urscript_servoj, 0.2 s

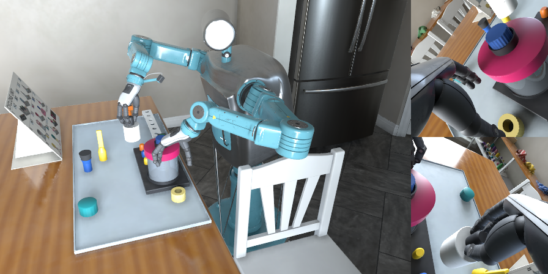R joints 121 21 -90 104 77 -68 52, 530 23 207, 0 0 -100, 81 59 0, 16, tips 16 29 124, 22 61 126, 3 60 125. L joints 128 82 -105 139 78 -61 34, 441 259 145, 0 0 -100, -89 46 0, 89, tips 15 5 124, 21 -99 126, 4 -99 125. Torso joints 167. Base. Camera 728 1234 804, -33 -81 -49, -92 38 0
servoj([2.1136, 0.3733, -1.5628, 1.8227, 1.3459, -1.1869, 0.9153]) # right
rq_move(212) # right
set_thumb([0.016, 0.029, 0.124]) # right
set_index([0.022, 0.061, 0.126]) # right
set_middle([0.003, 0.060, 0.125]) # right
servoj([2.2394, 1.4372, -1.8311, 2.4309, 1.3658, -1.0720, 0.5937]) # left
rq_move(20) # left
set_thumb([0.015, 0.005, 0.124]) # left
set_index([0.021, -0.099, 0.126]) # left
set_middle([0.004, -0.099, 0.125]) # left
set_torso([0.167])
set_base([0.000, 0.000, 0.0000])

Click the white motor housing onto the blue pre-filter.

servoj([2.1836, 0.2633, -1.5013, 1.7632, 1.4114, -1.2627, 0.9563]) # right
rq_move(250) # right
set_thumb([0.017, 0.036, 0.123]) # right
set_index([0.021, 0.056, 0.124]) # right
set_middle([0.004, 0.057, 0.124]) # right
servoj([2.1273, 1.4932, -1.8902, 2.4099, 1.2945, -0.9441, 0.4552]) # left
rq_move(19) # left
set_thumb([0.015, 0.005, 0.125]) # left
set_index([0.021, -0.098, 0.126]) # left
set_base([0.000, 0.000, -0.0001])
